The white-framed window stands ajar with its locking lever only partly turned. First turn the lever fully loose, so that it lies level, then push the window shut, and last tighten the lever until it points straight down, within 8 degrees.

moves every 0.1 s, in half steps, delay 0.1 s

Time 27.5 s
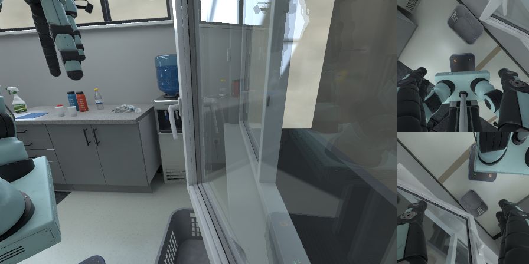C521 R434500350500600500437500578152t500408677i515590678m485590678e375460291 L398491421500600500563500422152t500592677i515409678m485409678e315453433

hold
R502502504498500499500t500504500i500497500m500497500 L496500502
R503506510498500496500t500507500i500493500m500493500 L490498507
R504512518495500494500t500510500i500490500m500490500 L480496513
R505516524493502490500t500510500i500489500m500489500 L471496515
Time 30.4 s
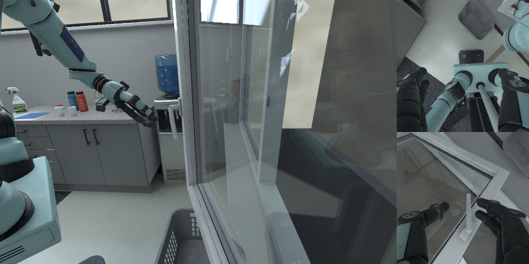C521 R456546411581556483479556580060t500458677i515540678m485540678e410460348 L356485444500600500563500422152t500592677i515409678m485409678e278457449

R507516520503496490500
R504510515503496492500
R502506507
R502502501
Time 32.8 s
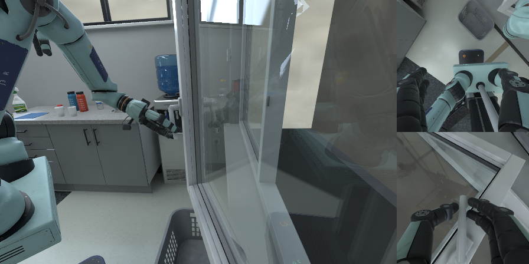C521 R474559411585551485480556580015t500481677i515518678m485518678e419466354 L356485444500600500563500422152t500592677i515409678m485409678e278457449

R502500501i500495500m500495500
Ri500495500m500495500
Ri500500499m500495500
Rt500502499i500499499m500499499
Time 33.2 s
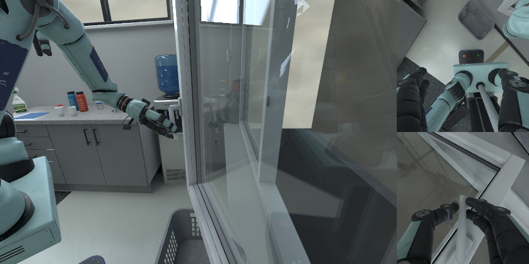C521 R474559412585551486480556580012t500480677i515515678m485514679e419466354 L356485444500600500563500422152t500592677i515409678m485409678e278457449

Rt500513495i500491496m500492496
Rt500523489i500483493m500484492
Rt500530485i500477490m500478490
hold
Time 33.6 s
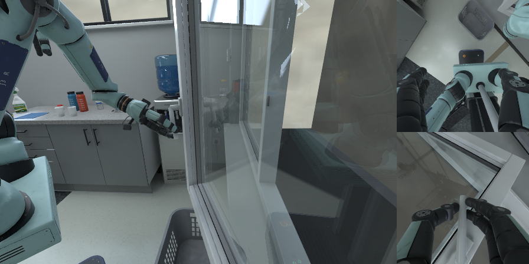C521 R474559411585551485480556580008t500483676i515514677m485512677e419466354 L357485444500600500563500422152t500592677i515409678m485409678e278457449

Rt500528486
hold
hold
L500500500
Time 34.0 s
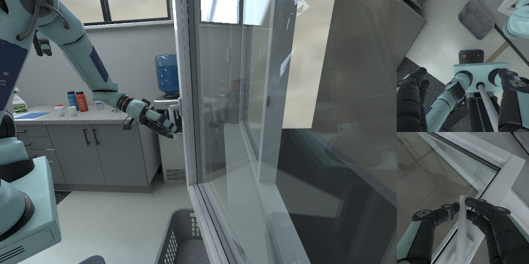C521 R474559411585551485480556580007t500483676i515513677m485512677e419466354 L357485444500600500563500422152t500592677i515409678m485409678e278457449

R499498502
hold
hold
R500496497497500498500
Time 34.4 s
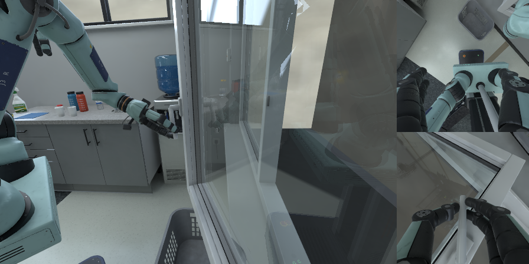C521 R474559411585551485480556580007t500483676i515513677m485512677e419466354 L357485444500600500563500422152t500592677i515409678m485409678e278457449

R500492493491498498500
R502486487484494501500
R504478478479490501500
R506472472476488502500
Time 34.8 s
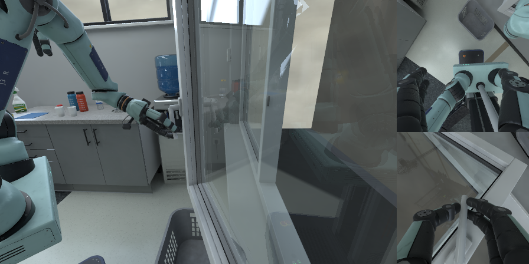C521 R474557411585551485475563573007t500488675i515520679m485516679e418465353 L357485444500600500563500422152t500592677i515409678m485409678e278457449

R508468466473490502500
R509466464468496496500t500518489i500467487m500472487
R510464467466500489500
R506464472464502488500
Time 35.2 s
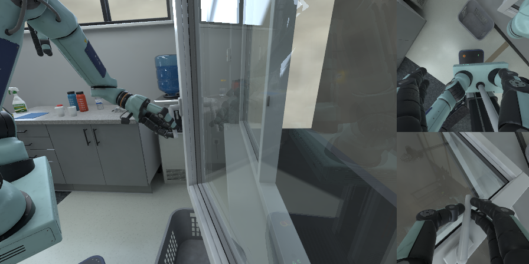C521 R475553407586547479471577556007t500494672i515525681m485521681e415464352 L357485444500600500563500422152t500592677i515409678m485409678e278457449

R507462475462504487500
R505462476464502485500
R506462479464502485500t500515491
R505460484464502485500e489504534
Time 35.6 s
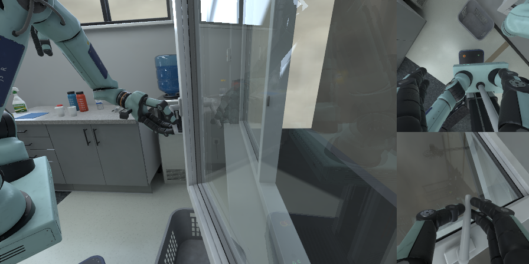C521 R476548404588535469476591534007t500494672i515525681m485521681e413464359 L357485444500600500563500422152t500592677i515409678m485409678e278457449

R504460485464502485500m500469486e487504533
R504462488465500486500
R503462490467500487500
R502466491472500487500
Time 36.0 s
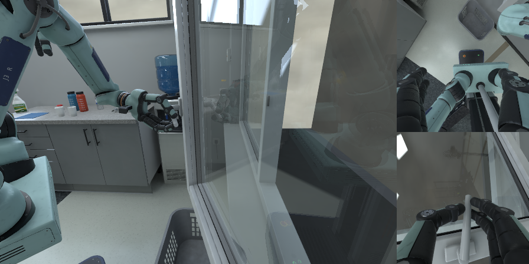C521 R476542403590521462482598511007t500494672i515525681m485521681e410465366 L357485444500600500563500422152t500592677i515409678m485409678e278457449

R500470493478500489500
R500474493482500491500
R500476493488500493500
R500480493
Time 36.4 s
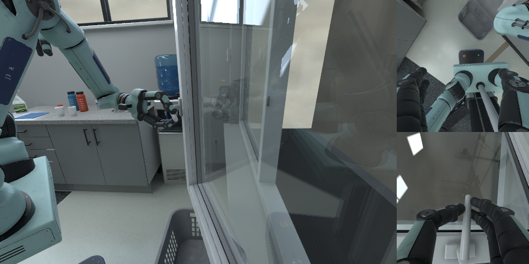C521 R476539403591513459485599498007t500494672i515525681m485521681e408466370 L357485444500600500563500422152t500592677i515409678m485409678e278457449

R500472493496500495500
hold
hold
hold
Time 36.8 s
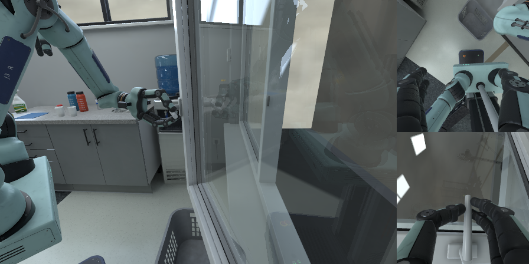C521 R476538403590512459486599497006t500495671i515525681m485522681e407465370 L357485444500600500563500422152t500592677i515409678m485409678e278457449

R501482496500500500500
R501478496499500504500
hold
R501482496500498497500
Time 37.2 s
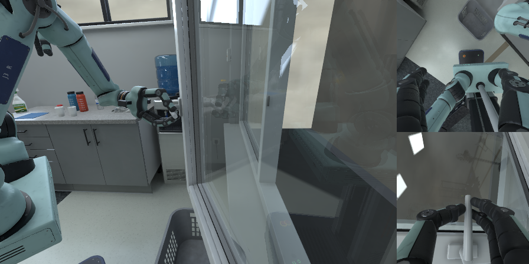C521 R476538403590515459482598497006t500496671i515526681m485523681e407465369 L357485444500600500563500422152t500592677i515409678m485409678e278457449

R510490497502500484500
R522498501505502474500
R540508507505504474500
R557514511504506478500
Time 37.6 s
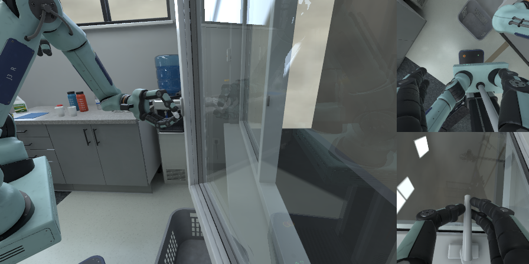C521 R480539404590505457495600500006t500492672i515522680m485520680e408469376 L356485444500600500563500422152t500592677i515409678m485409678e278457449

R572512514501508486500t500517490i500470488m500472487e535546547
R584508516499510492500i500474489m500474488
R594504516500512497500
R599502515500512500500i500476490m500477489
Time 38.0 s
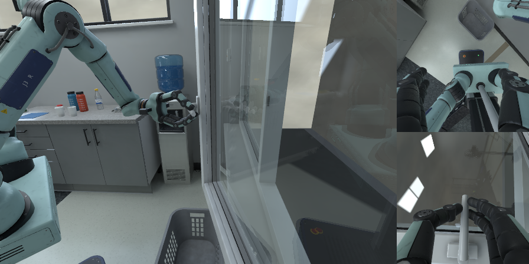C521 R496540408586499450502600501006t500489673i515518679m485517680e415477384 L356485444500600500563500422152t500592677i515409678m485409678e278457449

R600502513500512500500
R602502512500512500500t500522489e549556525
R600502508500512500500
R595504504500510500500
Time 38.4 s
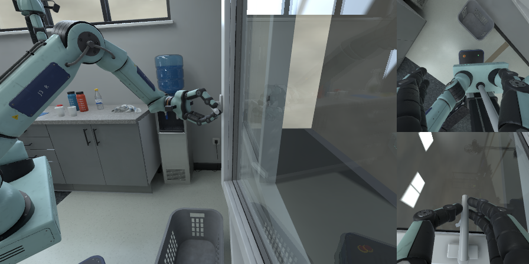C521 R516540411580499441502600501006t500489673i515518679m485517680e424489390 L356485444500600500563500422152t500592677i515409678m485409678e278457449

R584504501500508500500
R576504500499508502500
R567504498499508502500
R558504496500506500500
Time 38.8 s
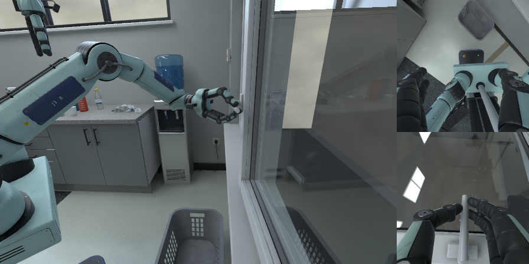C521 R532540412576499435502600500006t500489673i515518679m485517680e431501395 L356485444500600500563500422152t500592677i515409678m485409678e278457449

R549504495500504500500
R542504494500504500500
R532504494
R525504494500502500500
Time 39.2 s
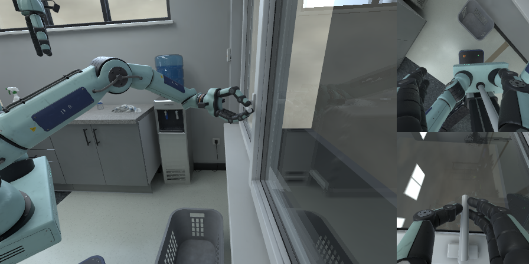C521 R541540412573499432502600500006t500489673i515518679m485517680e435509397 L356485444500600500563500422152t500592677i515409678m485409678e278457449

Rt500523488i500477491
hold
hold
R502504494
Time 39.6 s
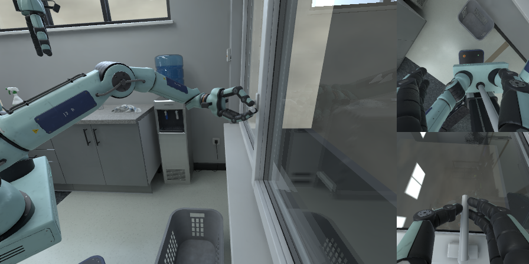C521 R542540412573499431502600500006t500489673i515518679m485517680e436511398 L356485444500600500563500422152t500592677i515409678m485409678e278457449

R506504495500500503500
R510504493499502504500
R513504492
R513504492
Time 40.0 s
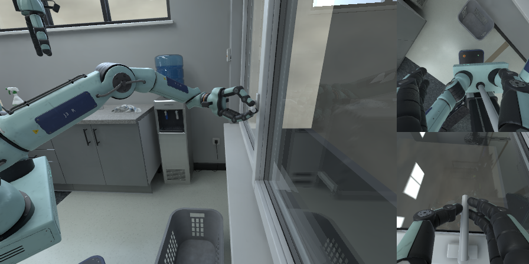C521 R544540412572500430501600500006t500489673i515518679m485517680e437513398 L356485444500600500563500422152t500592677i515409678m485409678e278457449

R513504492
R513504492
R513504492t500523487i500477491m500478490
R501490498500500500500
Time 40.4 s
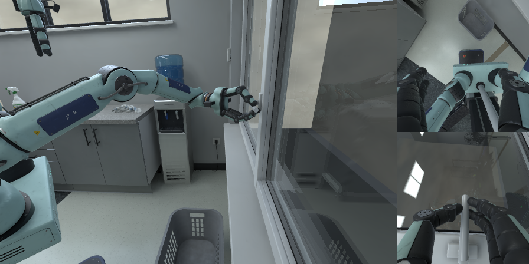C521 R545540412572500430501600500006t500489673i515519679m485517680e437514398 L356485444500600500563500422152t500592677i515409678m485409678e278457449

hold
R501492498t500524487m500477490
hold
hold
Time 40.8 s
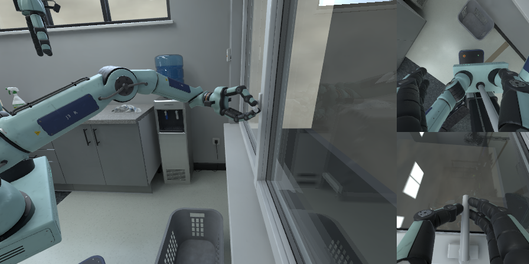C521 R545539412571500430500600501006t500491672i515520680m485518680e437514398 L357485444500600500563500422152t500592677i515409678m485409678e278457449

hold
L498500499
R502500497501498498500
R502504497504498498500
R502514497506498495500
R502528497508498489500
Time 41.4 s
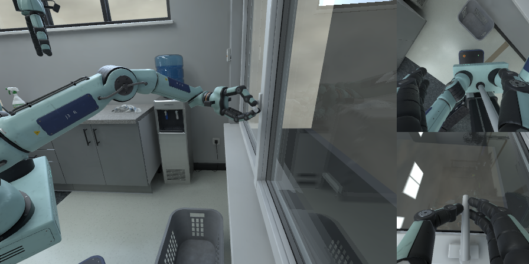C521 R545539412572501430501600503006t500490672i515519680m485518680e437514398 L356485444500600500563500422152t500592677i515409678m485409678e278457449

R504542498511500486500t500522487
R506554499512500487500
R507564500515500494500t500523489i500477489m500475487
R506570502518500499500
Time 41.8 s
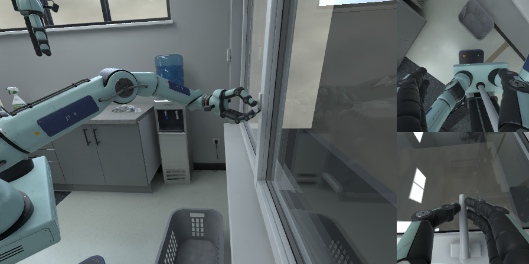C521 R545542413572497431514599510006t500482675i515508676m485513679e438517399 L356485444501600500563500422152t500592677i515409678m485409678e278457449

R508568506526500502500
R510562507532500504500t500534485i500488494
R510560510536498505500i500491495m500484492
R512558514539498505500
